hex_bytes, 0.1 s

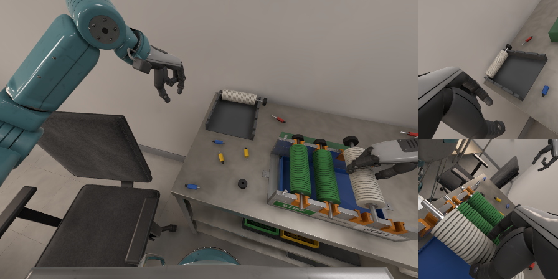R 402 383 192, -1 100 0, -96 -1 29, 28, tips 15 17 124, 15 75 125, 6 45 62. L -101 274 382, 0 100 0, -60 0 -80, 19, tips 15 -23 124, 15 -70 126, 6 -43 75. Base. Head 0 52. Camera 1358, 0 78 62, 100 0 0

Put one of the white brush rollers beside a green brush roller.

802804818800800800DE1800800800800800800800800800800800800800800800CCA800800800800800800800800800800800800800800
